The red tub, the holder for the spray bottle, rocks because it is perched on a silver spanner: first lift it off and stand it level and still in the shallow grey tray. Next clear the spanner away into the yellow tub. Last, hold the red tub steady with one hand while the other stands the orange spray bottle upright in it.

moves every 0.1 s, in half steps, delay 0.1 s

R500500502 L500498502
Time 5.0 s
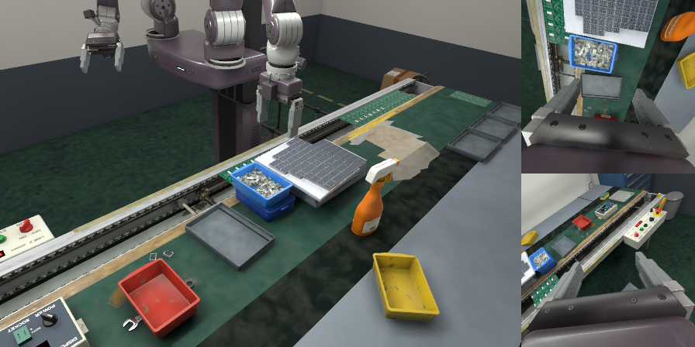C535 R378596519510550414401506492094e388502580 L516603446500600500570500429094e494496489

L500498502500484500500
L500498502500458500500
L498498502500432500500
L498498502500410500500
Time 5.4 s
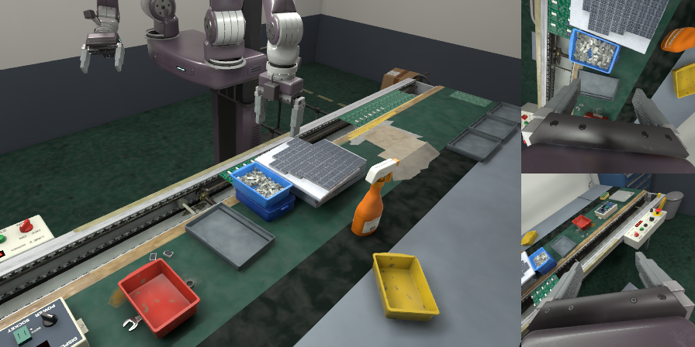C535 R378596519510550414401506492094e388502580 L516603446500600501584500446094e494496489

L500498502500400500500
L500498502500396500500
L500498502500396500500
L500498502500396500500
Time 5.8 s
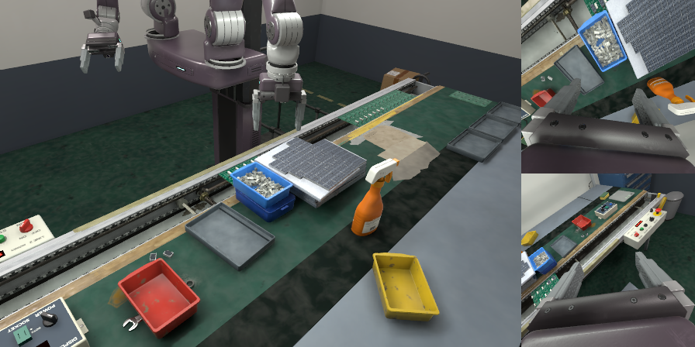C535 R378596519510550414401506492094e388502580 L516603446500600501598500519094e494496489

L500498502500396500500
L498498502500396500500
L498498502500396500500
L500498502500396500500
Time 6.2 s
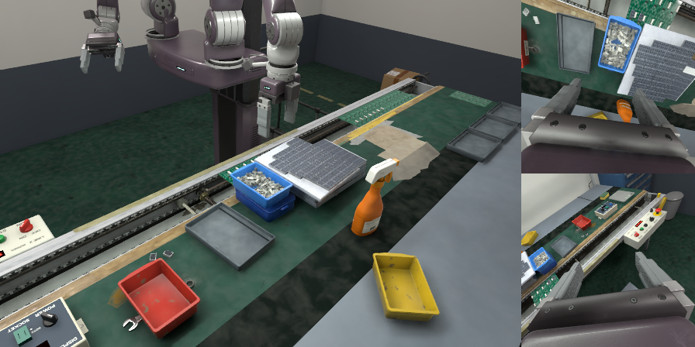C535 R378596519510550414401506492094e388502580 L516603446500600501555499583094e494496489

L500498502498396500500
L500498502498398500500
L500498502500398500500
L498498502500396500500
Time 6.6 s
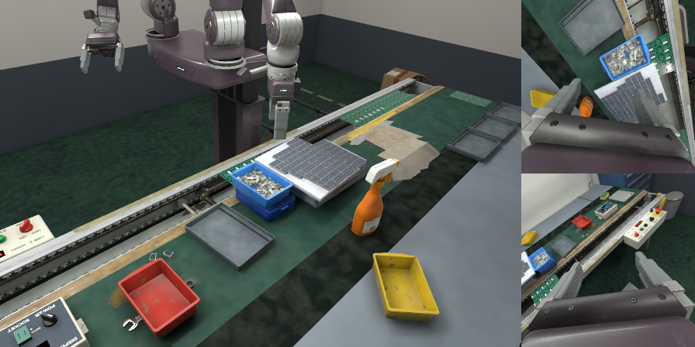C535 R378596519510550414401506492094e388502580 L516603446500600500480500598094e494496489

L498498502500396500500
L500498502500396500500
L500498502500396500500
L500498502500398500500
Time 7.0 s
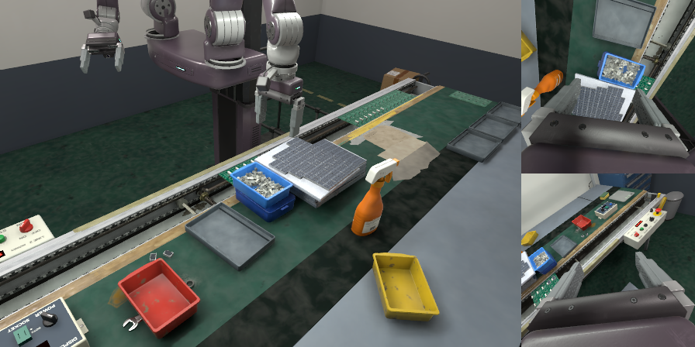C535 R378596519510550414401506492094e388502580 L516603446500600500416499554094e494496489

L500498502500408500500
L498498502500424500497
L491498494494450499500
L479498482486480501496
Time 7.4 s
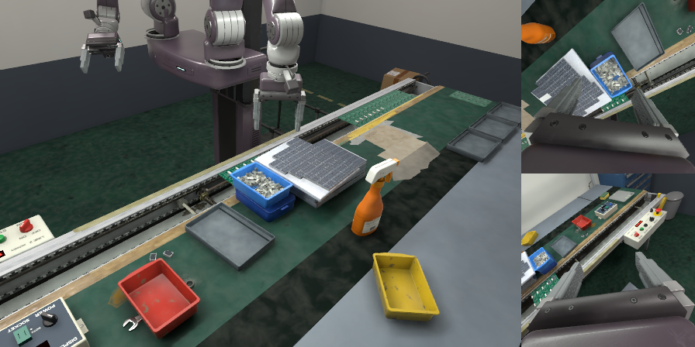C535 R378596519510550414401506492094e388502580 L516603446500600500400500493091e494496489

L467498469475494501500
L457496459467498502496
L452494452463498503500
L450494452463496503495
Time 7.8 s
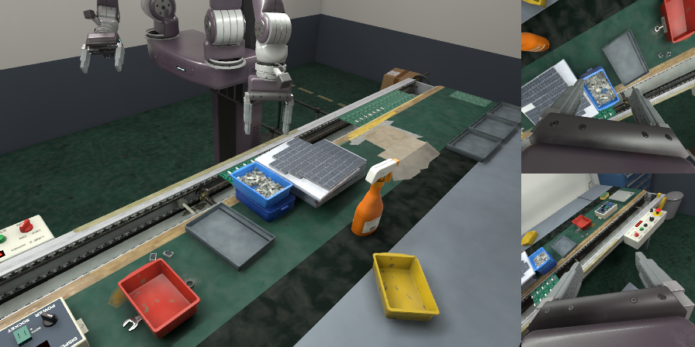C535 R378596519510550414401506492094e388502580 L508603438499598480401496487083e491494491

L450494452463494501500
L448494450465492500494
L447492447468488498500
L443492445468482496494
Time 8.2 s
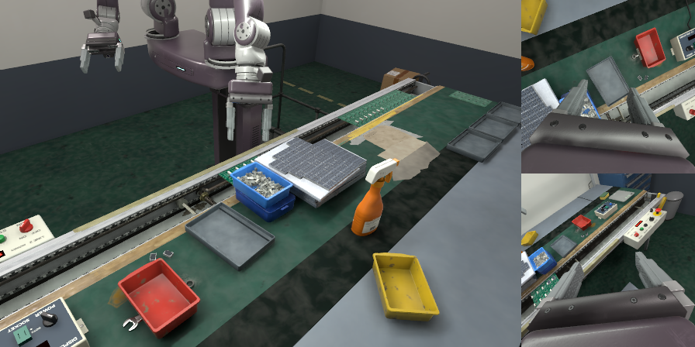C535 R378596519510550414401506492094e388502580 L497602427501590456402492483072e486496494

L440492442468480496500
L438492441468478496494
R500498502 L439490444470478496500
L439490444470478496495
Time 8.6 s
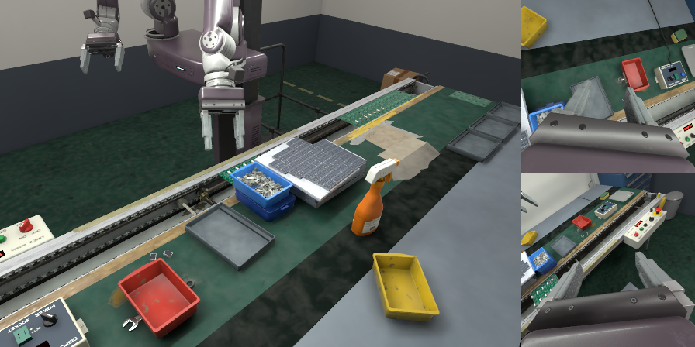C535 R378596519510550414401506492094e388502580 L484601414512577438406490469060e477505497

L440490442468480496500e462540476
Re498500500 L440490442468480496493e457542468
L438492441477476494500
L433494443487470492495
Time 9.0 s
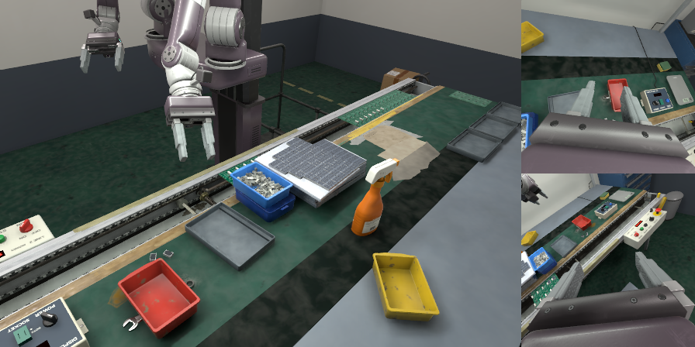C535 R378596519510550414401506492094e388502580 L472600401527562426412485456048e469514493

L435496445496470491500
L442498452500472492497
L454498465501478494500
L468498478501484496500
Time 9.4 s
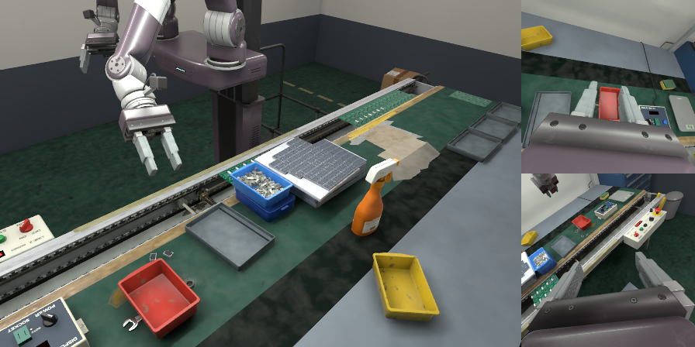C535 R378596519510550414401506492094e388502580 L459600389546558433423489437040e455521478

L484496489498490498500
L494498497
hold
hold
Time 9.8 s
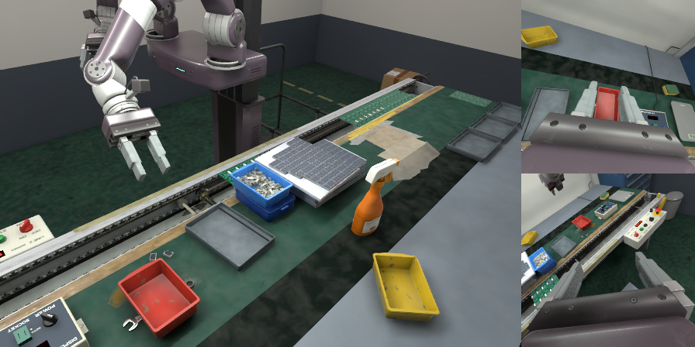C535 R378596519510550414401506492094e388502580 L455600387552557436427490432040e450526474

hold
hold
L502496502
L503494505
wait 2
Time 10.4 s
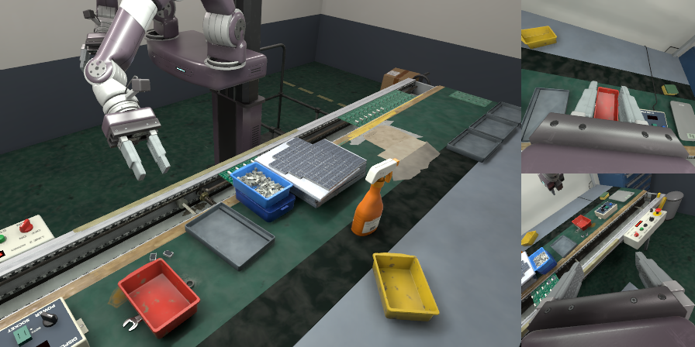C535 R378596519510550414401506492094e388502580 L455599387551557436427490433040e450525474

hold
hold
R500502502 L500502502
R500510502e498510500 L500508502
R500520502e502522500 L500518502e502522500
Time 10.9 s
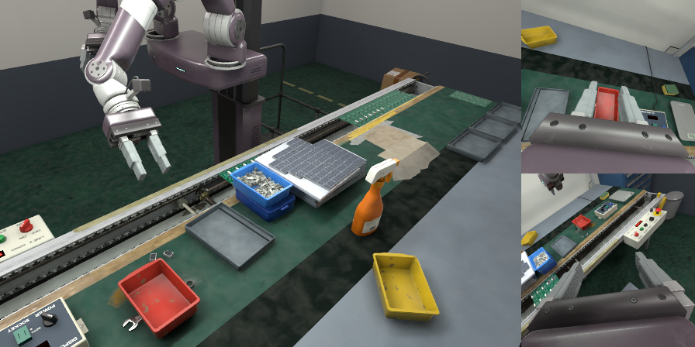C535 R378597519510550414401506492094e388502580 L455600387551557436427490433040e450525474

R502528502e504532503 L502528502e502532502
R502536502e504540503 L502538502e502540500
R502546502e500548500 L502546502e500548500
R500554502e494554497 L500554502e500552498
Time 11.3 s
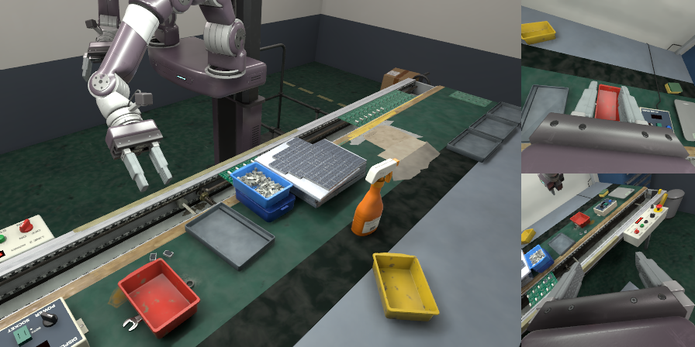C535 R378605519510550414401506492094e388509580 L455608387551557436427490433040e450532474

R500554502e493554495 L500552502e500552498
R502550502e494550497 L500548502e500548500
R502544502e500546500 L502542502e502544500
R502542502e502544500 L502540502e502542500
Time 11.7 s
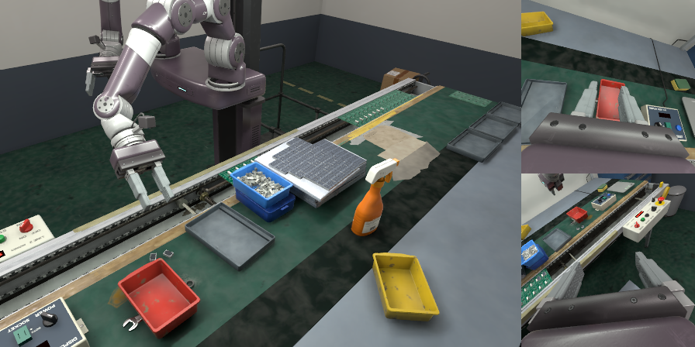C535 R378617519510550414401506492094e387520579 L455620387551557436427490433040e450544474

R502540502e500542500 L502538502e502542500
R500540502e500542500 L500540502e500542500
R500542502e500544500 L500540502e500542500
R500542502e500544500 L502540502e502542500
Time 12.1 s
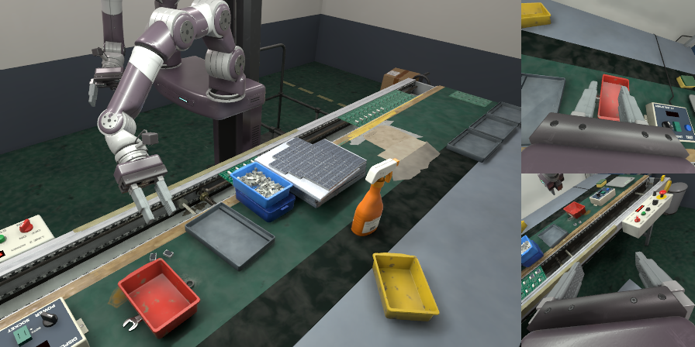C535 R378626519510550414401506492094e387530579 L455629387551557436427490433040e450553474

R502540502e502542500 L502538502e502542500
R502540502e500542500 L502540502e500544500
R502542502e498544500 L500542502e500544500
R500540502e500542500 L500540502e500542500
